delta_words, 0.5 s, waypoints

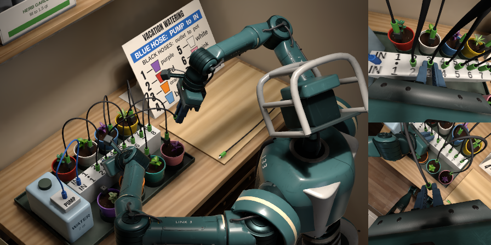R -7 1189 1264, -31 95 -6, -19 0 98, 14. L -233 1381 1259, -50 64 59, 75 -1 66, 14. Base. Camera 1488, 0 69 72, 100 -1 0

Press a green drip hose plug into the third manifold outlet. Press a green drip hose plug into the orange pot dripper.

R left 1 tipaway 0 close 14 L left 1 down 1 near 1 tipnear 1 tipright 1 close 14 B500500500
